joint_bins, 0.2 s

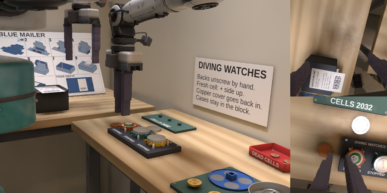R joints 94 18 -101 95 -87 80 -86, 441 -39 59, 0 0 -100, -31 -95 0, 26. L joints 100 40 -90 83 97 -97 44, 526 234 181, 0 0 -100, 0 -100 0, 128. Torso joints 348. Base. Camera -191 -619 277, 77 61 -20, 62 -78 3

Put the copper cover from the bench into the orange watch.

123 112 128 110 127 127 127 92 128 128 128 128 128 128 128 255 128 128 128 128
